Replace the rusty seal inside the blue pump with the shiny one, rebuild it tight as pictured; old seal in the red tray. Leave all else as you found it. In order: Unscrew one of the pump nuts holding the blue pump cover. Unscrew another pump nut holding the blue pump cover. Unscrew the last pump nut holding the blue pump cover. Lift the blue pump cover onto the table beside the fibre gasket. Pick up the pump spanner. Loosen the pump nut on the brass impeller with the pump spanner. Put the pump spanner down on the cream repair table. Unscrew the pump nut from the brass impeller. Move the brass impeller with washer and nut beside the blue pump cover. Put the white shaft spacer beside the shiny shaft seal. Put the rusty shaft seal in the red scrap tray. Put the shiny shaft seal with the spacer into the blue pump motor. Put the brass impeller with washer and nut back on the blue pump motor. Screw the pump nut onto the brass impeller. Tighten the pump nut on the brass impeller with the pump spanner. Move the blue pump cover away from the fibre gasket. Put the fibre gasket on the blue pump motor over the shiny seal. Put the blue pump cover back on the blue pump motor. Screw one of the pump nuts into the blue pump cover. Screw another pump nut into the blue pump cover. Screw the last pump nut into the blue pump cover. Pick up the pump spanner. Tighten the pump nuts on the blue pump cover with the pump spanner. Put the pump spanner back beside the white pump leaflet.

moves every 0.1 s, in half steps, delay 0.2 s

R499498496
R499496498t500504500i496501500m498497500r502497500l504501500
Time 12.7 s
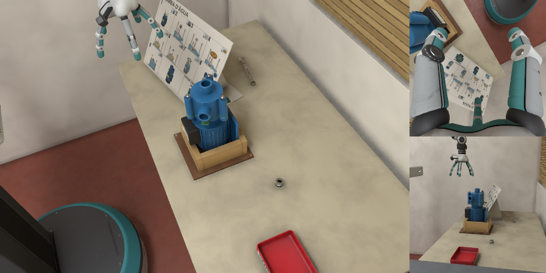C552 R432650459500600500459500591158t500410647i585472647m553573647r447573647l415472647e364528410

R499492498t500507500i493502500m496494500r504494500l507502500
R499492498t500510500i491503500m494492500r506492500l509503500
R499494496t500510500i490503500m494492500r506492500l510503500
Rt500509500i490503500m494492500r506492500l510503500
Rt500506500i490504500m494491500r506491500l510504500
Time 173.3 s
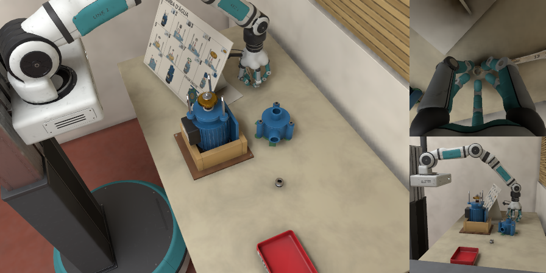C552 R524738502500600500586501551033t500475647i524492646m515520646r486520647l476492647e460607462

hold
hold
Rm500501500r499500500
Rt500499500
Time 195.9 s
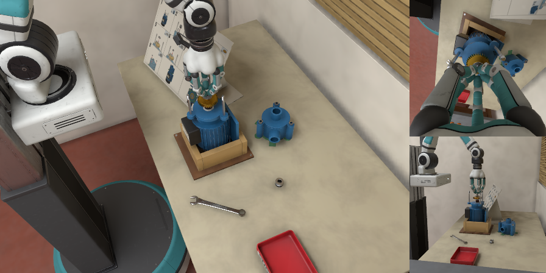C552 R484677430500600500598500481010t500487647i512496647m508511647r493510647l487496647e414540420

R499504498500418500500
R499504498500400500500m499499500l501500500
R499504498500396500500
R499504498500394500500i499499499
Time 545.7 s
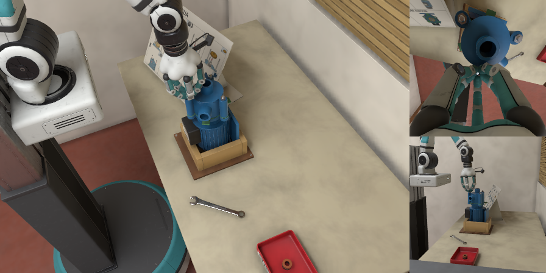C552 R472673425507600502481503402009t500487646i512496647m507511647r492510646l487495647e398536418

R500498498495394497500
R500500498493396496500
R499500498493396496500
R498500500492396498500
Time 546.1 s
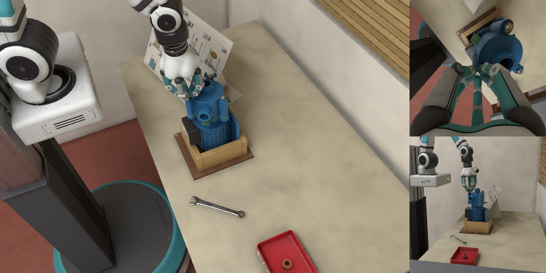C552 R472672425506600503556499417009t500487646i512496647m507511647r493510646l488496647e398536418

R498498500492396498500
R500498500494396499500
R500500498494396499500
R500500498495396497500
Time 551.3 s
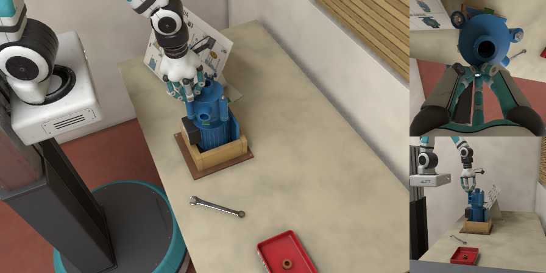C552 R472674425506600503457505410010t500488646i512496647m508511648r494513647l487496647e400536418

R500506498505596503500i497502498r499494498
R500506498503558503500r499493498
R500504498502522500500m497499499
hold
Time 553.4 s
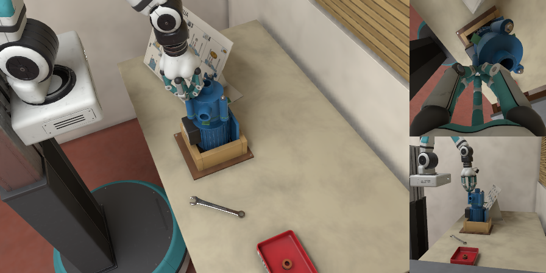C552 R472673425506600502556498417009t500487647i512496647m507511647r492510647l488496647e398536418

R499500498492396498500
R500500500492394498500
R500500500494394499500
R499498498495396497500
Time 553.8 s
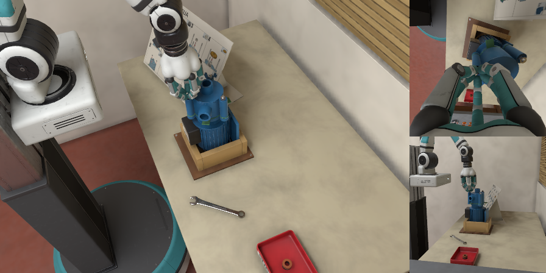C552 R472673425507600502598494480009t500487647i512496647m507511647r492510647l488496647e398536418

R499498498493396496500
R499498498493396496500
R500500500492396498500
R500500498492396498500
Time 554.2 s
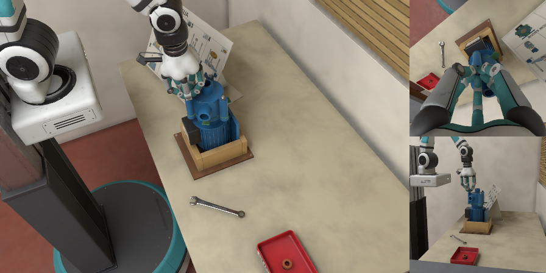C552 R472672425507600503583493555009t500487647i512496647m507511647r492510647l488496647e398536418

R500500498494396499500
R499498498495396497500
R498498500495396497500
R498498500493396496500
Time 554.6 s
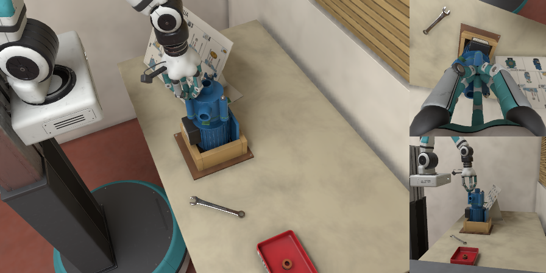C552 R472673425506600502520496598009t500487647i512496647m507511647r492510647l488496647e398536418

R500500498493396496500
R500500498492396498500
R499500498492396498500
R498498500495394497500
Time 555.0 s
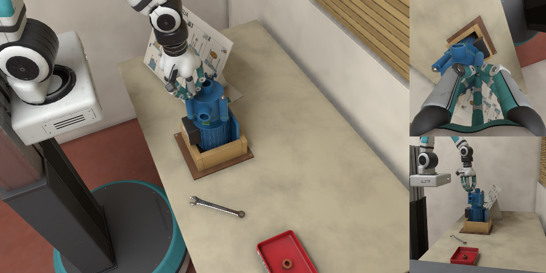C552 R472673425507600503446501584009t500487647i512496647m507511647r492510647l488496647e398536418

R498498500495408497500
R499500498496448499500
R500500498
R500498498500498500500
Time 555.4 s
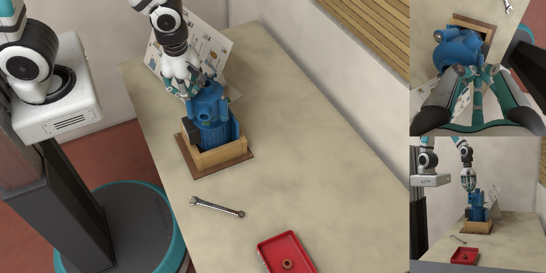C552 R472672425507600503403506525009t500487647i512496647m507511647r492510647l488496647e398536418

hold
hold
R499508498
R499516498t500502500i498501500m499498500r501499500l502501500
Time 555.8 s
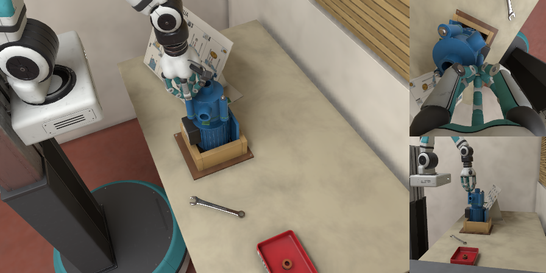C552 R472672425506600502402506517009t500487647i512496647m507511647r492510647l488496647e398536418

R500512500t500505500i495502500m498497500r503496500l505502500
Rt500504498i494502497m497495498r504495497l507502497
R500508500t500505496i492503494m495493495r506493494l509503494
R500510500502508500500i492503494r505493494
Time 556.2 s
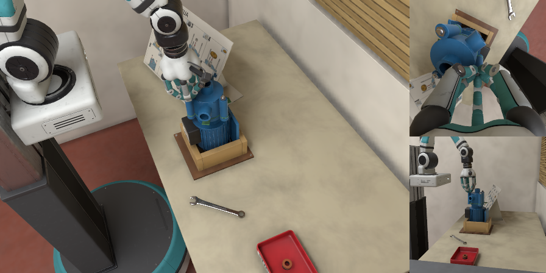C552 R472674425506600502402506518008t500488647i512496648m507510647r492510647l488496648e399536418

R500508498504544501500r505494495l506503495
R500508498506582501500t500503499r504495496l505503497
R500508500507600504500r503496498l503501499
R500508500507606504500t500503499i496502498l504500498
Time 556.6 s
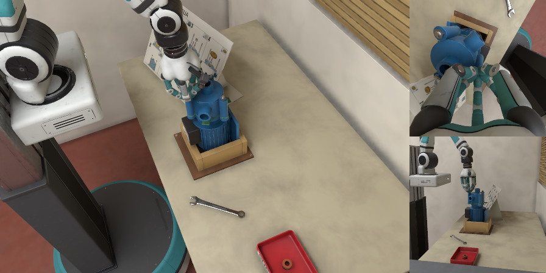C552 R472674425507600503405505531005t500490645i510496646m507509646r494508645l492497645e399536418

R500508500507606504500t500504498i494502497m495494496r503495497l506501497
R500510500505606503500
R500510498507606504500t500504497i493503496m495495496r504494496l507501496
R500508498508606502500t500505497i492504495m494494495r504493495l508502495
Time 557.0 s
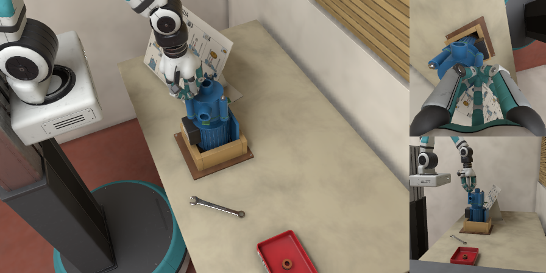C552 R472674425507600503452501588002t500490645i509496645m506507645r495507645l491498645e399536418

R500510498507606504500t500506496m493493494r504492494l509502494
R500510500507606504500t500507496i490505494m492492494r505490494l511502494
R502508499507606504500t500507496i489506493m491491493r505489493l512501493
R500508498505606503500t500508496i488507492m490491492r505488492l513501492
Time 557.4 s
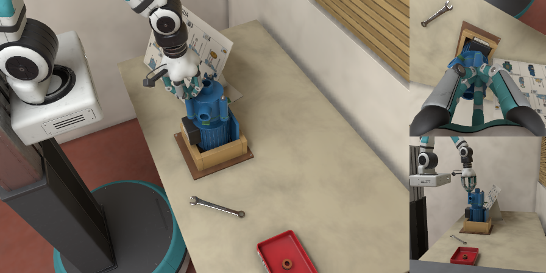C552 R472674425507600503527495596002t500491645i508495645m507506645r496508645l491500645e399536418

R500510498505606503500t500508496i486506491m490490491r505488492l514501491
R500510500508606502500t500509495m489490491r506487491l516501490
R498512500508608502500t500509494i484507489m488489489r507486490l517501489
R498512500507608504500t500509494i483507489m488488489
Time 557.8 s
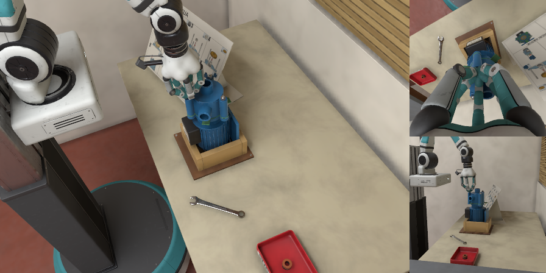C552 R472673425506600502587493549001t500492644i509496645m507505645r497508644l491501645e399536418

R500512500507606504500t500498501i500501500m497502500r497499501l500498500
R502510500507606504500t500501499i495503497m494497497r500495498l505499497
R502510500508606502500t500501500
R500510500508606502500l506500497
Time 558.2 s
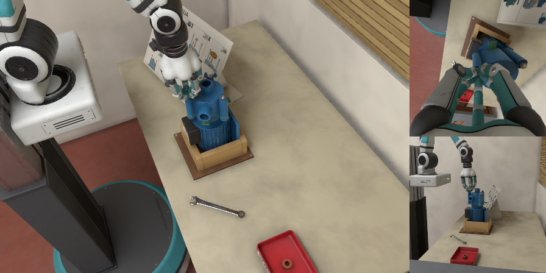C552 R472673425506600503596495473001t500492644i510496645m508505645r497508644l491500645e399536418

R500510502508606502500m495497497
R502510500507606504500t500502499l505499498
R502510500507606504500
R502510500507606504500
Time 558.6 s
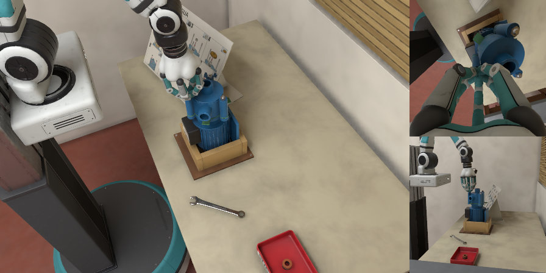C552 R472673425507600503550499413002t500491644i510496645m507506645r497508645l491499644e399536418

R502510500505606503500
R502510500506606501500
R502510500508606502500
R502510500508608502500
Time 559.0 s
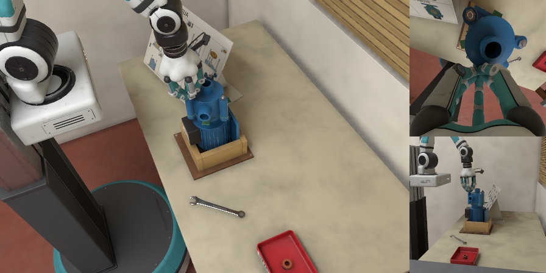C552 R471673425506600502475504403002t500491644i510496645m508506645r497509645l491500644e399536418

R502510499507608504500
R502510499507596504500t500502499i496502498m497498499r500496499l503500499
R502510499504558501500t500501499i498501499m499499499r500498499l501500499
Rt500500499i499500500m500499500r500499500l499500500
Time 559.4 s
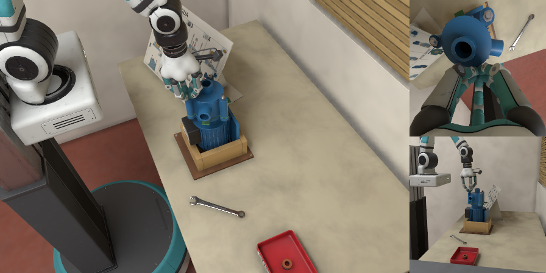C552 R471673425506600503414507450002t500491645i511496646m507506645r497509645l491499645e399536418

R502510499500504500500t500500499i500501499m500500499r499500500
Rt500499500i500501499l498499501
Rm499501499r498500500
Ri498501499l498499501
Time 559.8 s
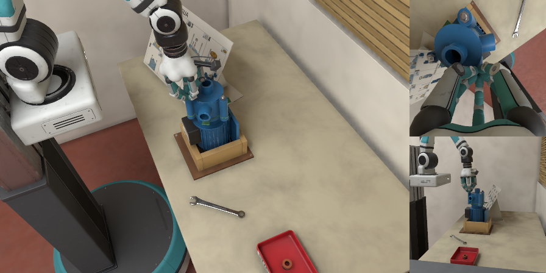C552 R472674425506600503404507473005t500489645i513494647m509507645r497510645l490500644e399536418

Ri498501499l498498501
Rl497498501
R500502500t500498500i500500499m500501500r497501501l495497502
R500480500t500494500i504499499m502505500r493505501l490495502
R502456499t500489501i508498500m504509501r489510502l487494502
R500448498t500489502i509498501m505510502l491495502
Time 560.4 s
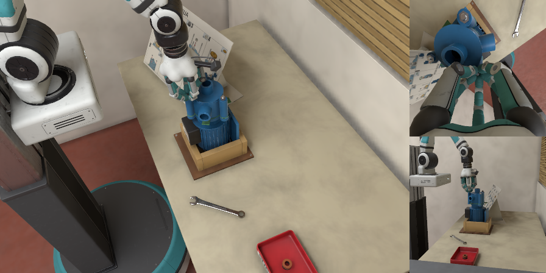C552 R472673425506600503404507474009t500488645i514494646m510508645r495511644l487498645e399536418

R499458498
R499474498i504499501m502505501
R500486498t500498500i502500500r499501501l499499500
R500494500t500499500
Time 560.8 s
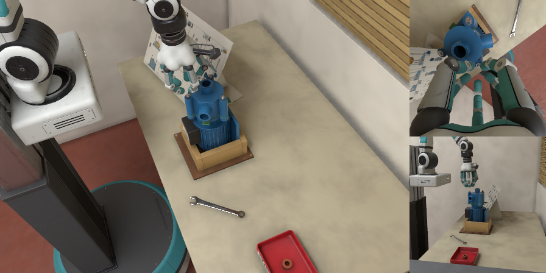C552 R472664425507600503404507474031t500476647i522492646m514518647r486520646l477493647e391535417

hold
Ri501500500
R499500498
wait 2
R501500496500496500500
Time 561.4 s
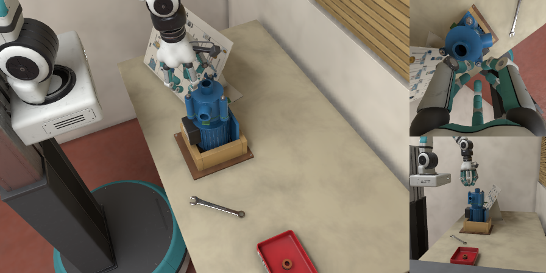C552 R472663425506600503404507474034t500475647i524492646m515520647r485521647l476492647e390535417

R505500489498480500500
R509498480498460500500
R516498467496436499500
R523500458494418499500
R524500454494412499500
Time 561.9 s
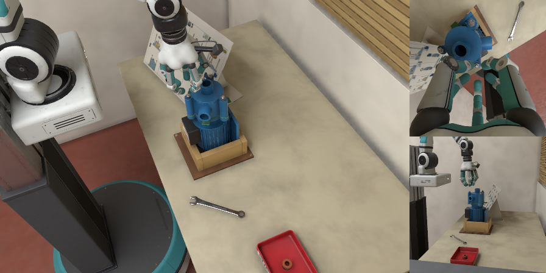C552 R473663423506600503409507459034t500475647i524492646m515520647r485520647l476492647e391535417

R524500454494410499500
R521506456494408499500
R521514456494408499500
R521524456494410501500
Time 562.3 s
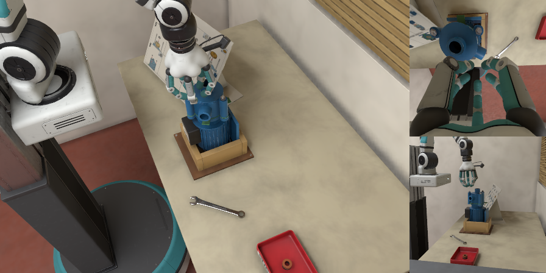C552 R478663414505600502451505413034t500475647i524492646m515520647r485520647l476492647e396536416

R523534456494410501500
R523544458496408499500
R521554458496408499500
R521562456496406499500
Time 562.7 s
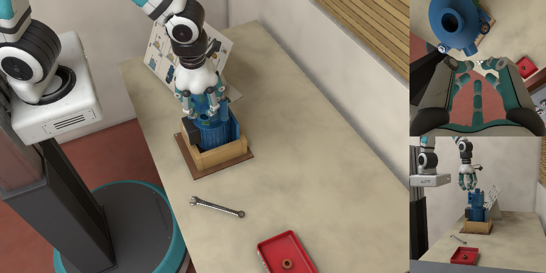C552 R483668405504600502516501401034t500475647i524492646m515520647r485520647l476492647e405537414

R523564456496404499500
R521566456496406499500
R521564456496406499500
R521564456496404499500
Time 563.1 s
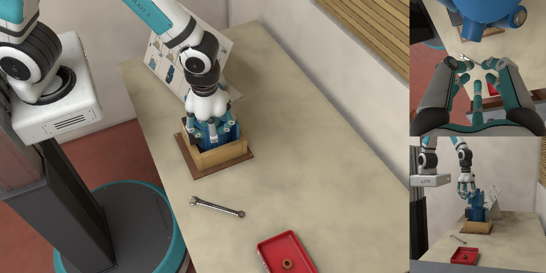C552 R488681396503600502576499435034t500475647i524492646m515520647r485520647l476492647e420542409

R521564456496404499500
R521564458496406499500
R521564458496406499500
R521566456498402500500
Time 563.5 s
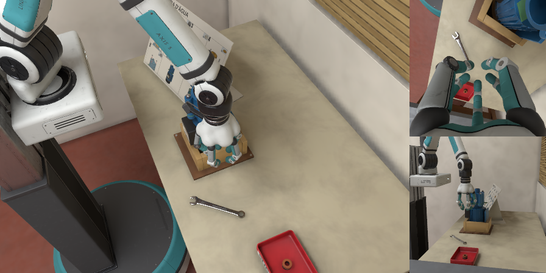C552 R493695386501600501600499500034t500475647i524492646m515520647r485520647l476492647e434551402

R522568454498400500500
R521568456498402500500
R521566458498404500500
R518558461498414500500
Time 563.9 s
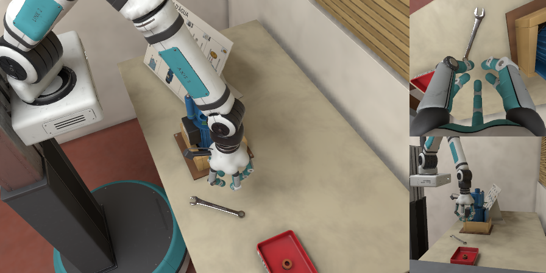C552 R498710377500600501575499567034t500475647i524492646m515520647r485520647l476492647e445562395

R514548466498426500500
R510532478499448498500
R505520487499468498500
R504510493498480500500
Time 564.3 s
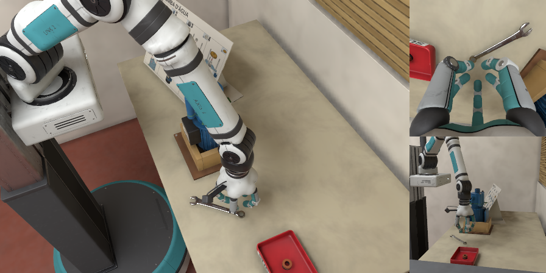C552 R502723368499600501520500598034t500475647i524492646m515520647r485520647l476492647e453574388

R501506496500488500500
hold
hold
hold
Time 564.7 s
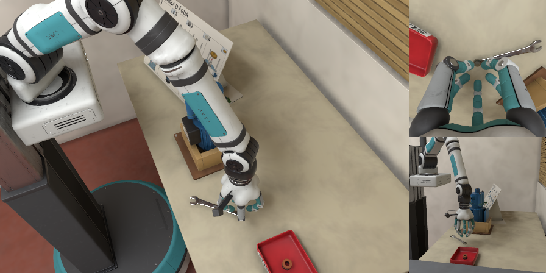C552 R504727366500600500502500600034t500475647i524492646m515520647r485520647l476492647e455577387

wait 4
R498496501
hold
hold
hold
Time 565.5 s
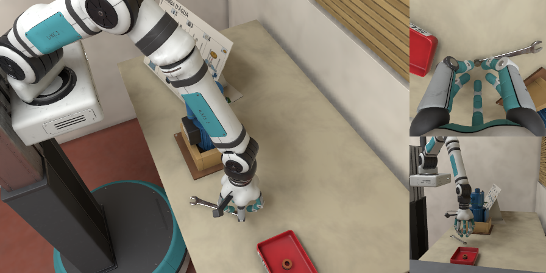C552 R504727366500600500502500600034t500475647i524492646m515520647r485520647l476492647e455577387

R500526502
R501552504498500500500
R501554504
R500540502
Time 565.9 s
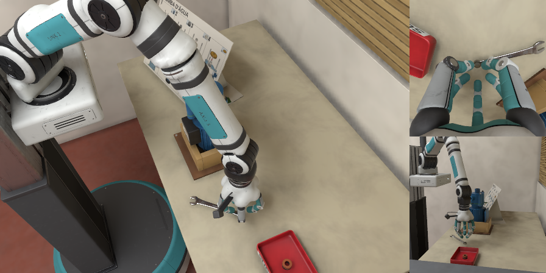C552 R504731366500600500502500600034t500475647i524492646m515520647r485520647l476492647e456579387

R498526500
R498514500
R498504500
hold
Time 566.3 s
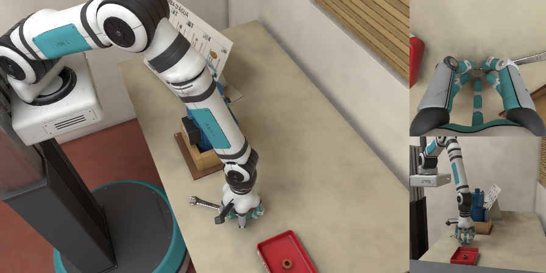C552 R504739367500600500502500600034t500475647i524492646m515520647r485520647l476492647e459586386

Rt500502500i499501500m499499500r501498500l502501500
Rt500505500i496502500m497496500r503496500l505502500
Rt500505500r503496500
Rt500505500i495501500m497496500r503496500l505502500
Rt500505500i495501500m499499500r503495500l505501500
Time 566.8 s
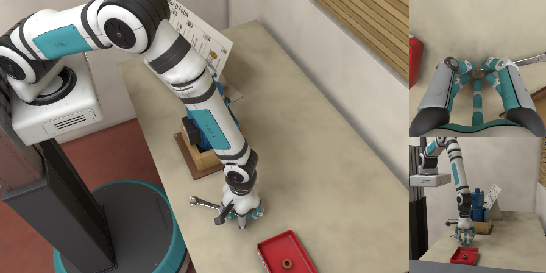C552 R504739367500600500502500600031t500477647i523493647m514519647r486519647l478493647e460587385

Rt500505500i500500499r503495500l505501500
Ri501500500r504495500l501500500
Rt500500499r504495499l500500499
R498500501t500506497i493503497m495493496r504494496l508502496
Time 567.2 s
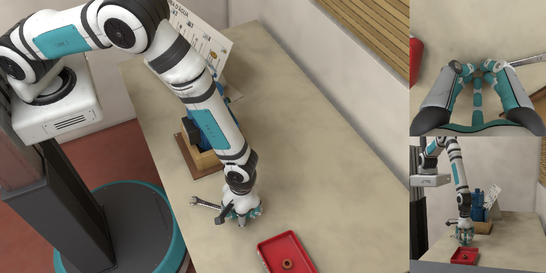C552 R504739367500600500502500600021t500482647i519493647m512517647r489514647l482495647e460586385

Rt500514492i481506490m488483489r511485488l520506488
Rt500522487i472509482m483476482r516477480l529509481
Rt500523485i475510482m486478482r517475477l529508478
Rm489478484r516475478l528505480
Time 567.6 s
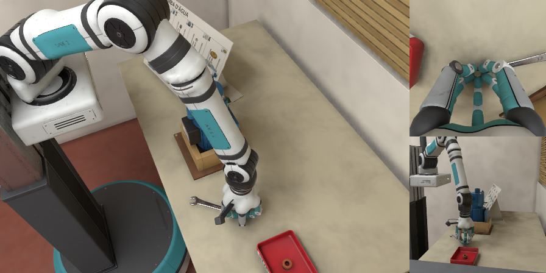C552 R504739367500600500502500600015t500484646i516493645m508514645r492512646l485496646e460587385

Rt500521487i479512484r514475479l525501484
Rt500516490i483512488m492483489r509480486l520498489
Rt500509495i484509489m491486489r508485490l516503490
Rt500510494i483509488m490485489r509485489l517504489
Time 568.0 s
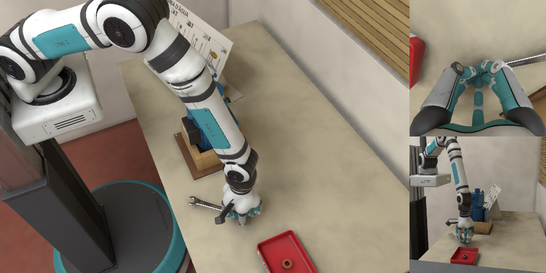C552 R505739367501600499502501600008t500490643i514491645m508512645r496510644l489498644e460586386

Rt500511494m490484488r509484488l518504488
Rt500512493i481510487m489483487r510483487l519504487
R496502501t500513492i480511485m489482486r510482486l520505486
R496484501i479511484m488481485r511481485l521505485
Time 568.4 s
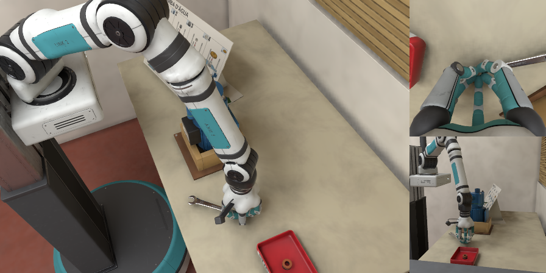C552 R505738367501600499502501600008t500489644i514491645m508512645r495510644l489498644e459586386

R496464501t500514491i478511483m487481484r512481484l522505484
R498454501t500515490i477512482m487480483r512480483l523506482
R498462501t500516489i476512481m486479482r513479482l524506481
R500474500
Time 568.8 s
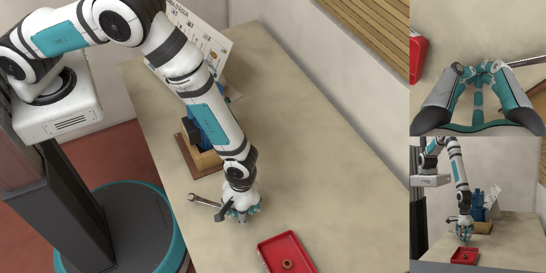C552 R504734367501600499502501600008t500489644i514491645m508512645r496510644l489498644e458583386

R500484500
hold
hold
hold
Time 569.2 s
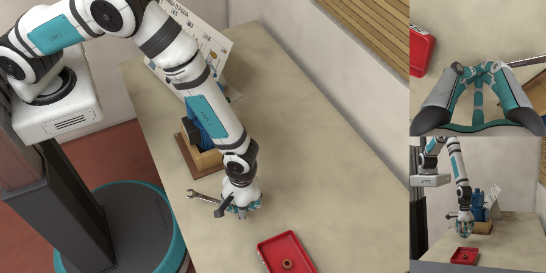C552 R504729367500600499502501600008t500489644i514491645m508512645r496510644l489498644e456579387

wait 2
R497474512
R501448523498502500500
R503426532496504499500
R501416537496504499500
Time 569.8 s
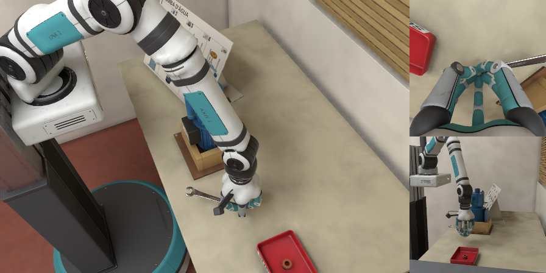C552 R504726368500600499502501600008t500489644i514491645m508512645r496510644l489498644e455578388

R502410542497506497500
R502410542
R503410540498504500500
R503410540496506499500
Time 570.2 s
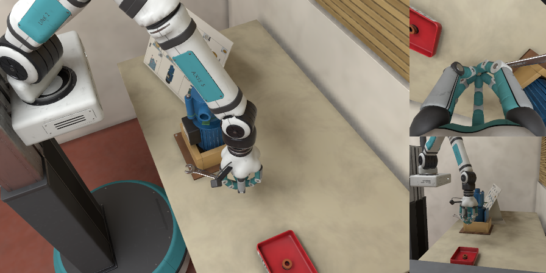C552 R505708376502600496506504600008t500489644i514491645m508512645r496510644l489498644e448565396

R505410540496506499500
R503410540497504497500
R503410540499504498500
R502412542498506500500
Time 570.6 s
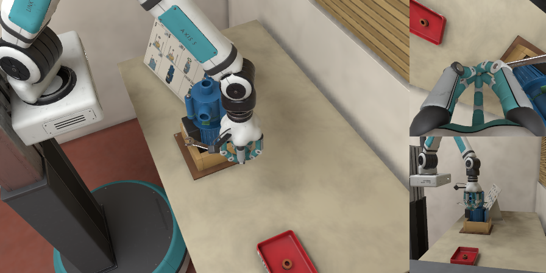C552 R506689385504600493510507599008t500489644i514491645m508512645r496510644l489498644e438553404

R504416544496506499500
R506422551495506497500
R506438561495508497500
R506458567495508497500
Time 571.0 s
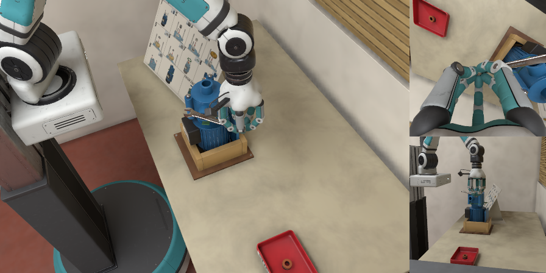C552 R507671394505599490514509599008t500489644i514491645m508512645r496510644l489498644e426545410

R505480557497506497500
R503492538499504498500
R501498521
R500498510
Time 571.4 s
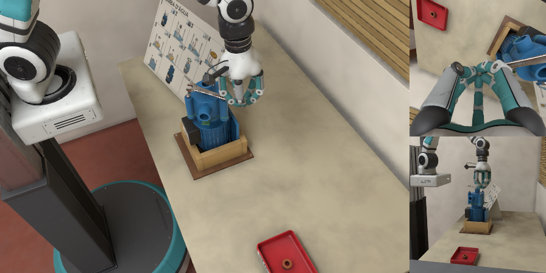C552 R509663407508599486519513597008t500489644i514491645m508512645r496510644l489498644e421543416

R499498504500502500500
R498498500
hold
hold
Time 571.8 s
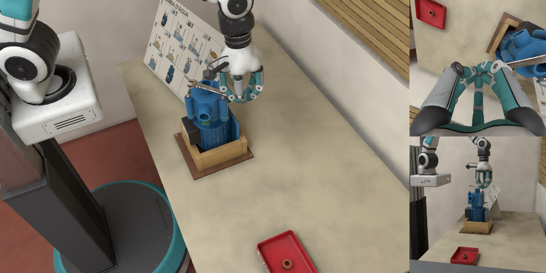C552 R509663409508599485521513597008t500489644i514491645m508512645r496510644l489498644e421543417

hold
hold
hold
R499498498
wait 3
R490514498494498501500
R484528498487496501500
R485528502487498501500
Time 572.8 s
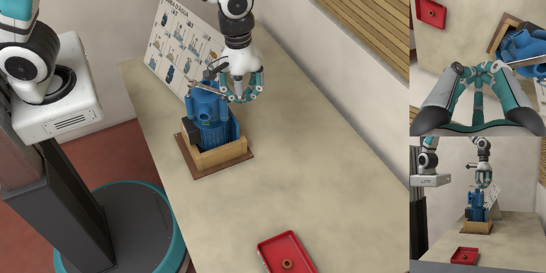C552 R509663409508599485521513597008t500489644i514491645m508512645r496510644l489498644e421543417

R493520502490500500500
R496514501494500501500
R496508501496500501500
hold
